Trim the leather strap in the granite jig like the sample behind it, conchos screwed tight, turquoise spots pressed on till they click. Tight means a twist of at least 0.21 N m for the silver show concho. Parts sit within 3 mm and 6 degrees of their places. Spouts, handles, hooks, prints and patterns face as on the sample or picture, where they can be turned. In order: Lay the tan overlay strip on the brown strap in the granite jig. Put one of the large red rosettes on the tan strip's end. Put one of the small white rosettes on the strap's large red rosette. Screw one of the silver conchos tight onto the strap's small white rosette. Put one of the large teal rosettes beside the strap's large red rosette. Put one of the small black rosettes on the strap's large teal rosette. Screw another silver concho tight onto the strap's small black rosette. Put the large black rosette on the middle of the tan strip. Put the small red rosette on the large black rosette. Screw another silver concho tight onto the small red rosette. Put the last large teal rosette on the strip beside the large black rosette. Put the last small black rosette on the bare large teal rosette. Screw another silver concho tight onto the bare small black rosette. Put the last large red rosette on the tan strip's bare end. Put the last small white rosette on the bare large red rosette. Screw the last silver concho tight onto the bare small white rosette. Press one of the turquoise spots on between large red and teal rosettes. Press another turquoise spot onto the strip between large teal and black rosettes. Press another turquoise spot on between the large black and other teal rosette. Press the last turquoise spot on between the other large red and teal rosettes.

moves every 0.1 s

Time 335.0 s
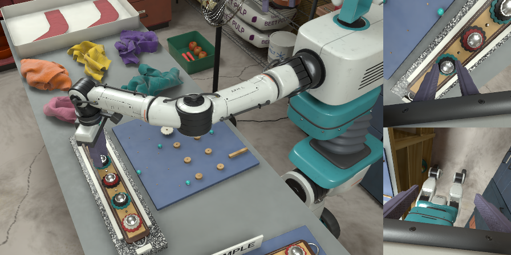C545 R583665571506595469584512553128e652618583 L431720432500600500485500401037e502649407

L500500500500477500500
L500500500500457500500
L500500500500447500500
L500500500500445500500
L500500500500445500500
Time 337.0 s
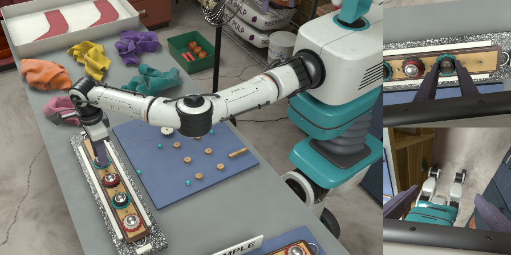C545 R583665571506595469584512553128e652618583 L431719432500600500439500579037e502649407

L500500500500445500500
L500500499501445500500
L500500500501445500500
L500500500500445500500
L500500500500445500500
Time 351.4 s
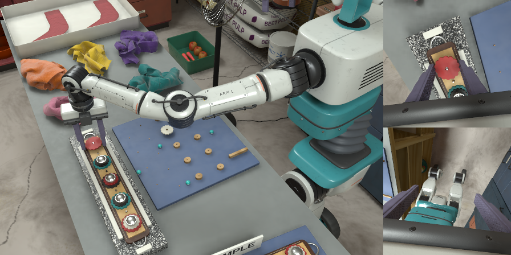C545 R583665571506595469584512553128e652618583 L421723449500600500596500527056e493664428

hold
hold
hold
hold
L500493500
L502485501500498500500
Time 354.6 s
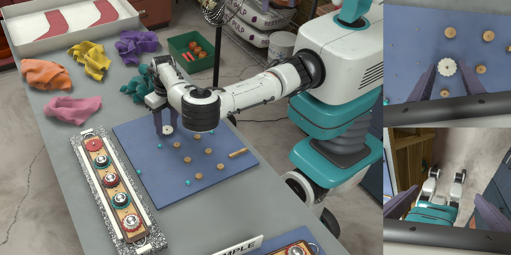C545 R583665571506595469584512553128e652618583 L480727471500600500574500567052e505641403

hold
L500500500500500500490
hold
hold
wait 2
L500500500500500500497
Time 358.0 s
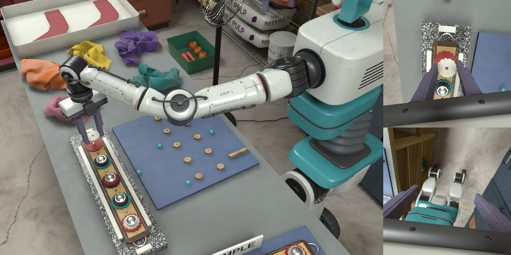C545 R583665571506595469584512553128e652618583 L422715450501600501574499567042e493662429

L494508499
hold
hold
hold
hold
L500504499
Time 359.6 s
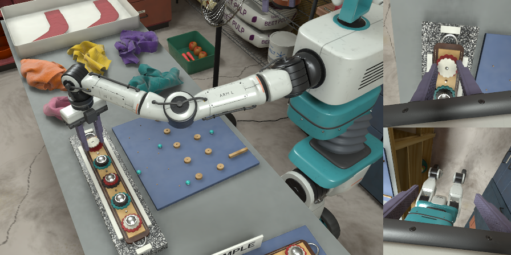C545 R583665571506595469584512553128e652618583 L421721449500600500574500568052e493664429

hold
hold
hold
hold
L500494500
L502487501
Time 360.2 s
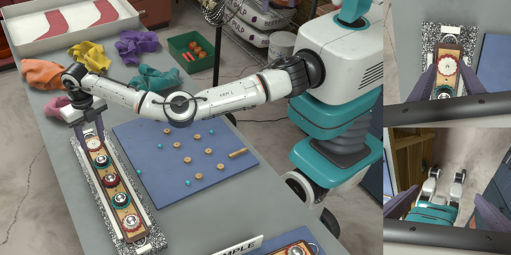C545 R583665571506595469584512553128e652618583 L421720449500600500574500568053e493664429

L508478505500501500500
L515473511500502500488
L527477518500503500500e505491478
L537484525500503500500
L543492528500503499500
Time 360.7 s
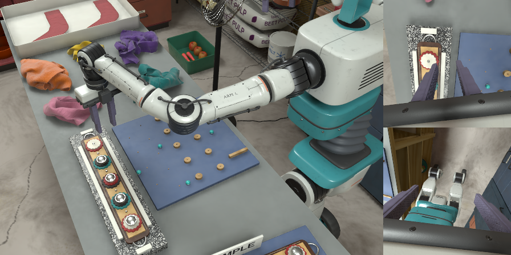C545 R583665571506595469584512553128e652618583 L435709458498600499577502564041e495660419

L544498530501503498500
L544501530501503498500
L545501530501503499500
L545500530501503499500
L544500530501503499500
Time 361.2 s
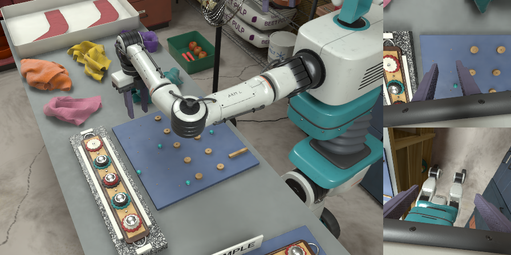C545 R583665571506595469584512553128e652618583 L459708474499600499580501560041e499655412

L543500530501503499500
L544501530501503499500
L544500530501504499500
L543500530501504499500
L543501530500503499500e492519525
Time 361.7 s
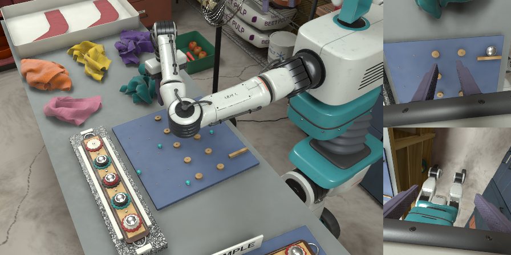C545 R583665571506595469584512553128e652618583 L482708490499600500584501555041e496662418

L543503530500503499500e492514527
L543506529501503499500e493508527
L542511528500503499500e493506526
L535518524500503499500e496509524
L527523519e499512518
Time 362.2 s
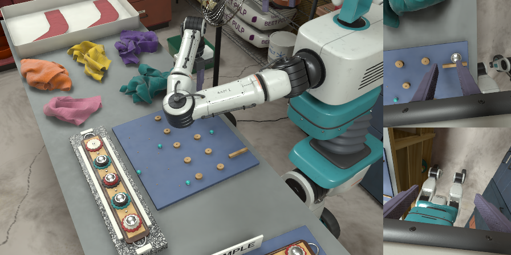C545 R583665571506595469584512553128e652618583 L504715505499600499587501550041e492668433

L517524511501502499500e501510508
L508520505
L503513501
L501508501
L500504500
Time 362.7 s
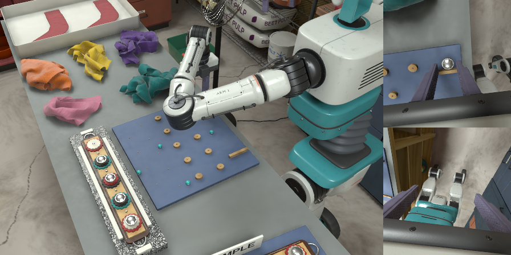C545 R583665571506595469584512553128e652618583 L507723507500600500587500549041e493671435

hold
hold
hold
L500504500
L501508501
L501510501
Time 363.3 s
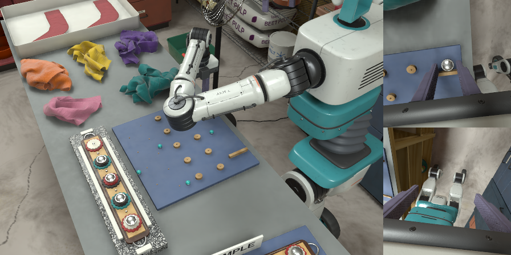C545 R583665571506595469584512553128e652618583 L507725507500600500587500549041e493672435

L501510500
L500508499
L500505500
hold
hold
L500500500500500500460
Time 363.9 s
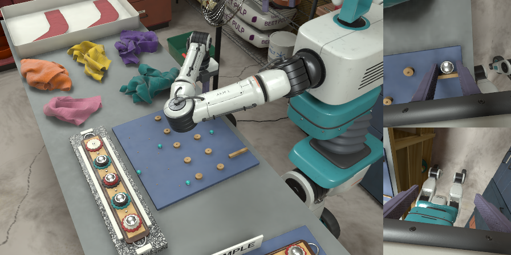C545 R583665571506595469584512553128e652618583 L508728507500600500587500549041e493673434

hold
hold
hold
hold
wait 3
L500494500
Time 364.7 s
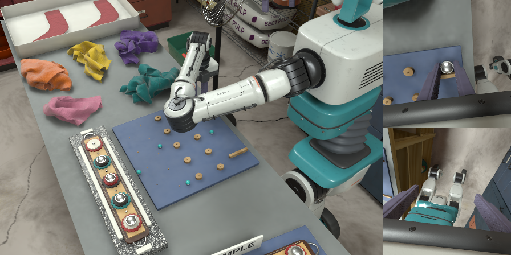C545 R583665571506595469584512553128e652618583 L508728507500600500587500549029e493673434

L500487500500498500500
L499481499500493500500
L498478498500488500500
L494475496500484500500
L489474493499482499500
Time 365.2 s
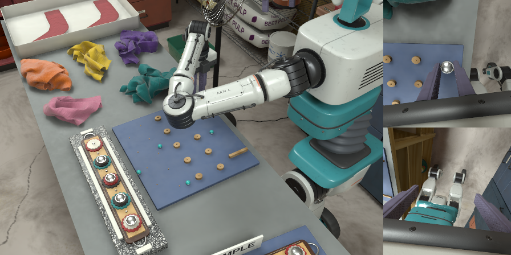C545 R583665571506595469584512553128e652618583 L506716506500600500576500565029e493670435

L484477490500481499500
L481482487500481500500
L478488485500481501500
L476492484500481500500
L475496484500481500500
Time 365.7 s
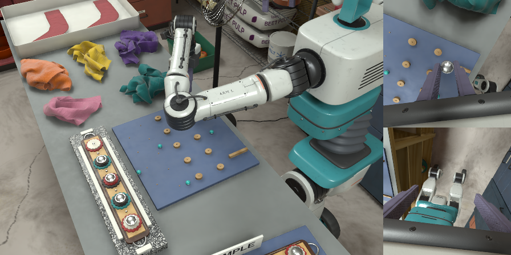C545 R583665571506595469584512553128e652618583 L494709498500600500548499588029e493664427

L475498483499482500500
L475499483499482501500
L474500484500481501500
L474500483500481500500
L475500483500482500500
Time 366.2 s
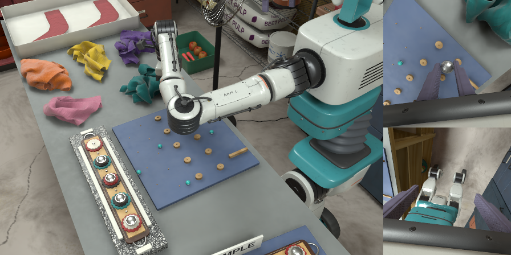C545 R583665571506595469584512553128e652618583 L480708489501600500514500599029e496659419

L475500483500482501500
L475500483500481501500
L475500483500481500500
L475500483500481500500
L474500483500481501500
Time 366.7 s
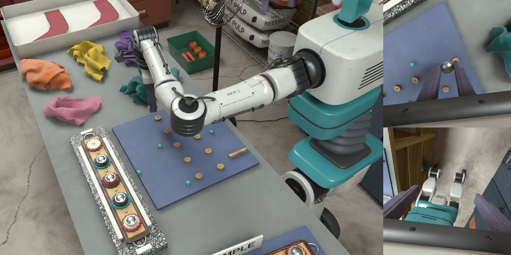C545 R583665571506595469584512553128e652618583 L466708480501600500478500598029e498655413

L474499483500482501500
L475500483500482501500
L475500483499481500500
L475500483499481500500
L475500484500482501500
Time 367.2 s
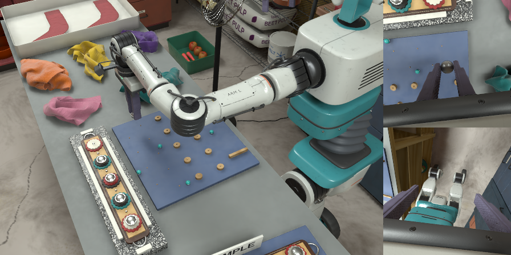C545 R583665571506595469584512553128e652618583 L453708470501600500445501584029e498654413

L475500484500482501500
L475500483500481501500
L475500484500481501500
L474500483500481501500
L474500483500481500500
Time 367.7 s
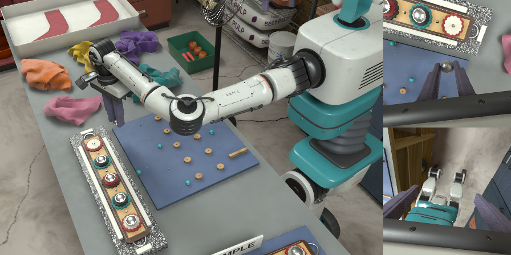C545 R583665571506595469584512553128e652618583 L439709461500600500419500559029e497656415

L475501484499482500500
L475503484499482501500
L475504483500482501500
L476505484500482501500
L479507487499484501500
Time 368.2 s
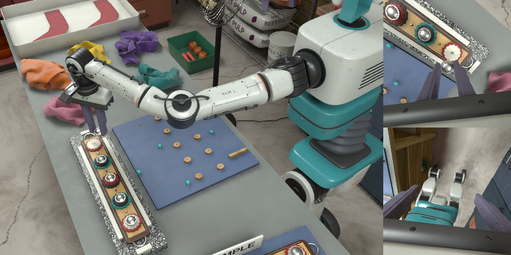C545 R583665571506595469584512553128e652618583 L426711452501600501404501528029e494660424

L484509490499490501500
L488509492499495501500
L493508495500497501500
L497506498
L499504499
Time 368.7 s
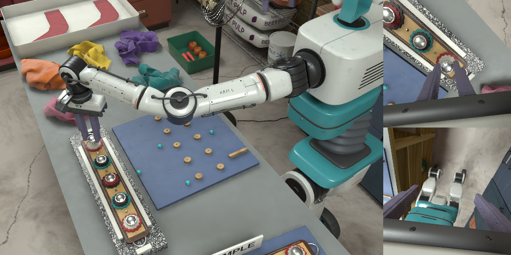C545 R583665571506595469584512553128e652618583 L421715449500600500402500520029e492661428

hold
hold
hold
L500504500
L500508500
L500509500
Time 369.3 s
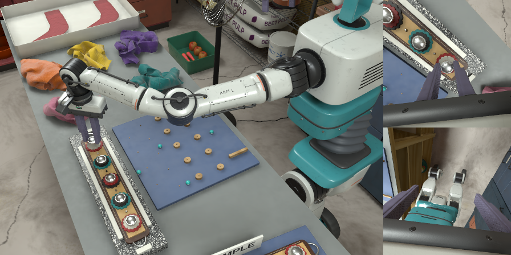C545 R583665571506595469584512553128e652618583 L421717449500600500402500520029e493661428

L500506501
L501503500
hold
hold
L500501501500522500500e498496500
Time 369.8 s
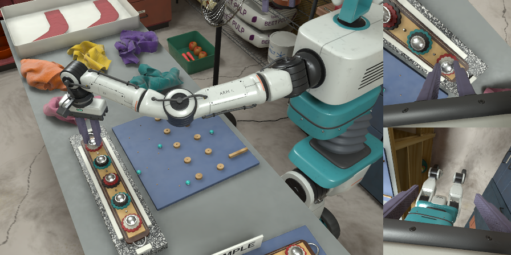C545 R583665571506595469584512553128e652618583 L421719449500600500403500524029e493662428

L500501501500543499500
L500501501500551500500
L500501500500551500500
L500501500500551499500
L500501501500551500500
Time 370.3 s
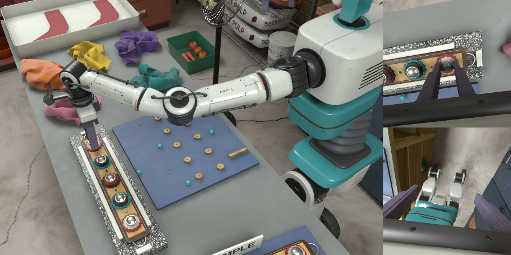C545 R583665571506595469584512553128e652618583 L421719449500600500463500593029e493661428

L500501501500551500500
L500501501500551499500
L500501501500551499500
L500501500500551500500
L500501500500551500500
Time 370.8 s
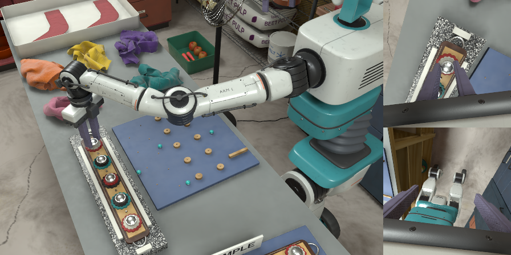C545 R583665571506595469584512553128e652618583 L421719450500600500555500584029e493661428

L500501500500551500500
L500501501500551500500
L500501500500551500500
L500501500500551500500e500495497
L500501500500551500500
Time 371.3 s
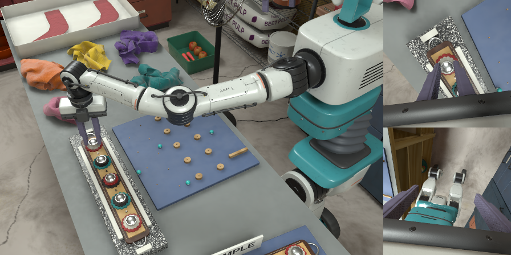C545 R583665571506595469584512553128e652618583 L421719450500600500600500503029e493660428

L500501500500551500500
L500501500500551500500
L500501500500551500500
L500501500500551500500
L500501500500551500500
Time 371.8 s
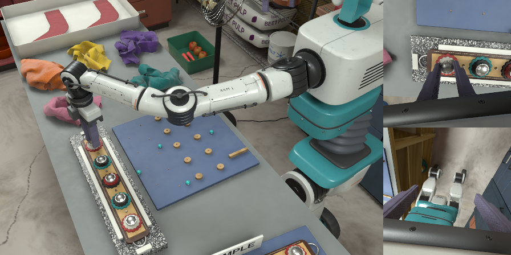C545 R583665571506595469584512553128e652618583 L421719450500600500559500419029e493659427

L500501500499551500500
L500501500499551500500
L500501500500547500500
L500501500500529499500
hold
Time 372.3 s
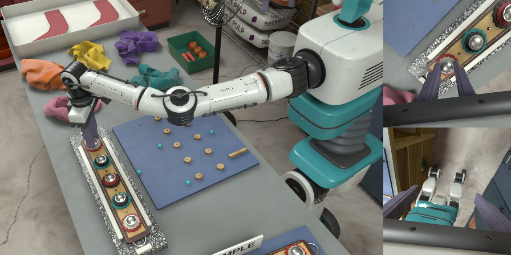C545 R583665571506595469584512553128e652618583 L421719449500600500489500401029e493659427

L500501501500502500500
hold
hold
L500501500500499500510
L500501500500499500508
hold
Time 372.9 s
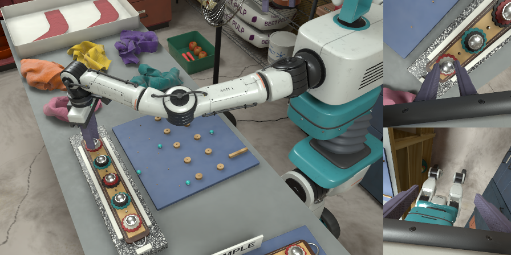C545 R583665571506595469584512553128e652618583 L422719450500600500489500401039e493659427

hold
L500500500500496500500
L500500500500477500500
L500500500500456500500
L500500500500447500500
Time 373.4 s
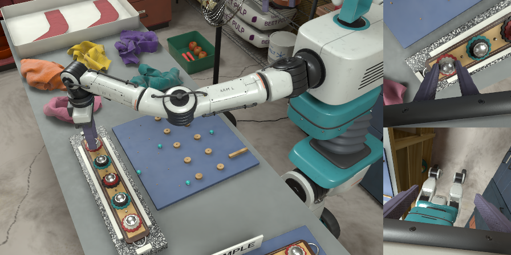C545 R583665571506595469584512553128e652618583 L422719450500600500523500403037e493660427

L500500500500445500500
L500500500500445500500
L500500500500445500500e499498500
L500500501499445500500
L499499500500445500500
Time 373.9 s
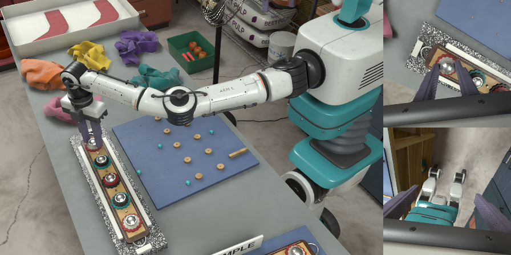C545 R583665571506595469584512553128e652618583 L421719450500600500595500470037e493660427

L500500500500446500500
L500500500500446500500
L500500501500445500500
L500500500500445500500
L500500500500445500500
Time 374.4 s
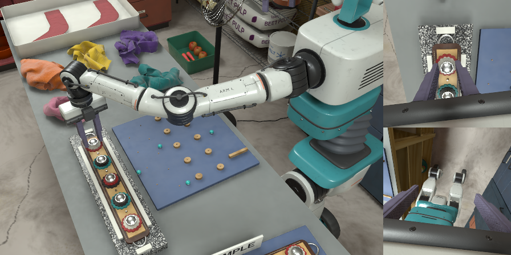C545 R583665571506595469584512553128e652618583 L421719450500600500575500566037e493661428

L500500500500445500500
L500500500500445500500e500499500
L500500499500445500500
L500499499500445500500
L500500500500446500500
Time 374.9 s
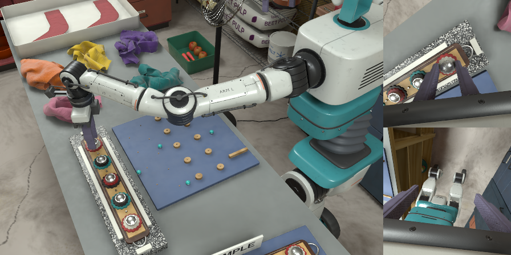C545 R583665571506595469584512553128e652618583 L421719449500600500481500598037e493661428

L500500500500446501500
L500500500500445501500
L500500500500445500500
L500500500500445500500e499497501
L500500500500445500500
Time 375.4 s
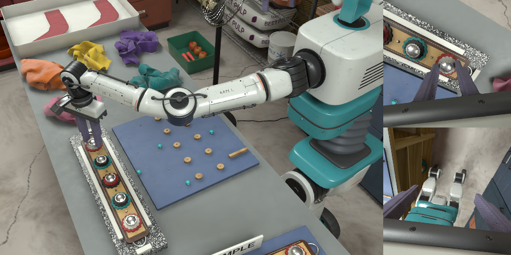C545 R583665571506595469584512553128e652618583 L421719450500600499406500534037e493661428

L500499500500445500500
L500500500500445500500
L500500500500445501500
L501500500500446501500
L501500500500449500500
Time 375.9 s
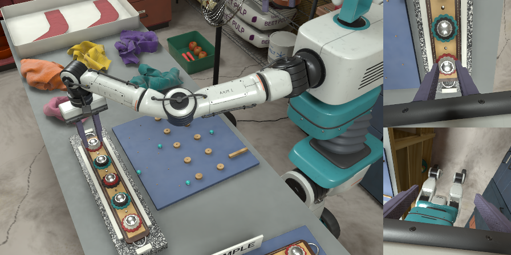C545 R583665571506595469584512553128e652618583 L421719450500600500422500437037e493662428

L500500500500468500500
L500500500500489500500
L500500500
L500500500500500500463
hold
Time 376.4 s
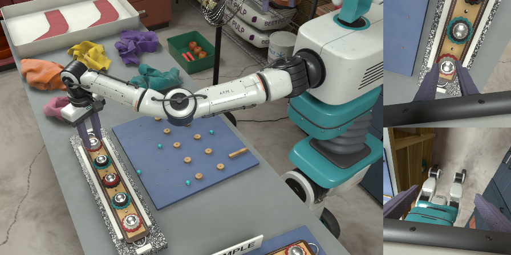C545 R583665571506595469584512553128e652618583 L422719449500600500444500417037e493662429

hold
hold
hold
hold
L500500500500523500500
L500500500500546500500
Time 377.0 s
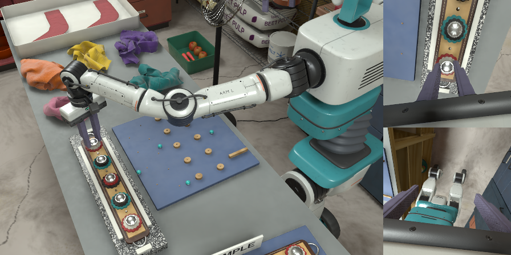C545 R583665571506595469584512553128e652618583 L421719449500600500426500433029e493662429

L500500500500554500500
L500500500500555500500
L500500500500555499500
L500500500500555499500
L500501500500555499500e501496499
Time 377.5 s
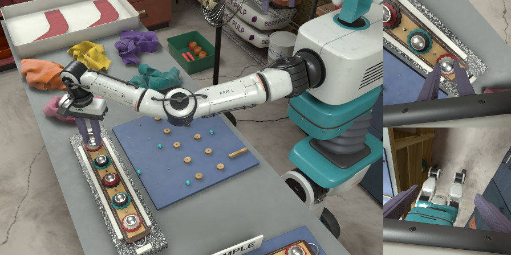C545 R583665571506595469584512553128e652618583 L421719449500600500404500529029e493662428

L500501500500555500500
L500500500500554499500
L500500500500554499500
L500501500500555500500
L500501500499555500500
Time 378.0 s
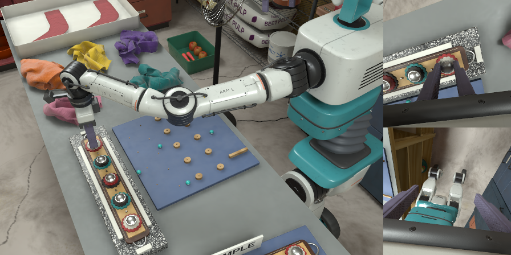C545 R583665571506595469584512553128e652618583 L421719449500600500476500597029e493661428

L500501500499555500500
L500501501499555500500
L500501500499555500500
L500501500499555500500
L500501500499555500500
